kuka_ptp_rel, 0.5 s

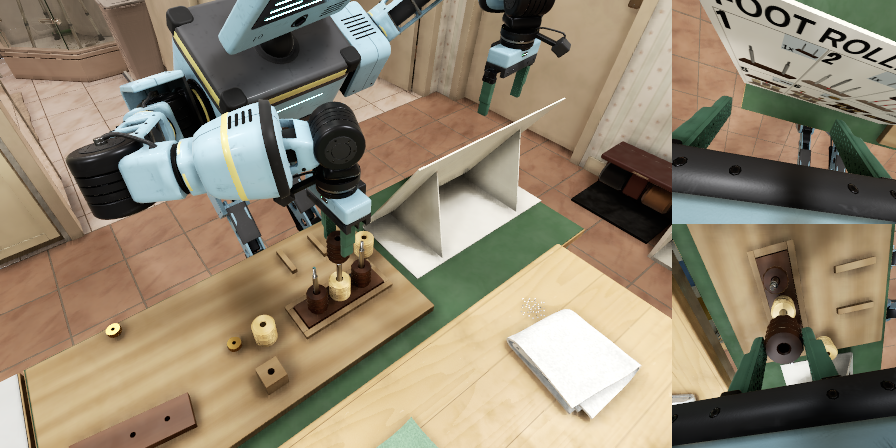R joints 143 34 -94 94 -72 96 -24, 527 -158 187, 0 0 -100, -100 8 0, 40. L joints 4 131 41 99 125 -89 33, 483 343 252, 0 0 -100, 0 -100 0, 110. Torso joints 322. Base. Camera 900 -457 702, -56 44 -71, 64 77 -2

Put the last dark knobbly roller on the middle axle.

R: PTP_REL {A1 -3.92, A2 0.98, A3 -1.42, A4 2.77, A5 -3.59, A6 -3.69, A7 1.10}
R: GRIP(0.3)
